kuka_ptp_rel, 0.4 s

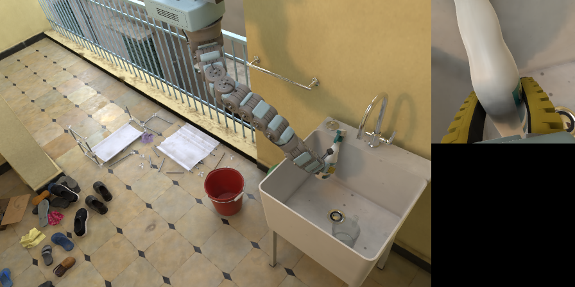R joints 33 24 -19 -9 43 -15 -118, 658 177 753, 0 64 -77, 100 0 0, 54. Torso joints 321. Base. Camera 1188 -860 2145, -56 42 -71, 70 70 -15

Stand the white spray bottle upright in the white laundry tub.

PTP_REL {A1 0.25, A2 0.22, A3 -0.33, A4 -0.17, A5 0.59, A6 0.06, A7 -0.05}
GRIP(45.2)
SET_torso({t1 -39.5})
